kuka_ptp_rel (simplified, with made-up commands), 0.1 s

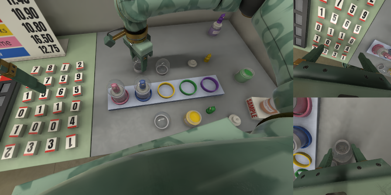R joints 109 26 -96 105 123 -102 0, 498 -75 841, 0 0 -100, 94 34 0, 57. L joints 105 63 -63 134 161 -139 127, 389 254 963, 1 0 -100, 1 -100 0, 110. Torso joints 185. Base. Camera 195 -17 1192, 38 -11 -92, -29 -96 0

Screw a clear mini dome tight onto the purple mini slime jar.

R: PTP_REL {A1 1.77, A2 1.66, A3 0.58, A4 0.36, A5 2.50, A6 -1.50, A7 -1.28}
R: GRIP(46.9)
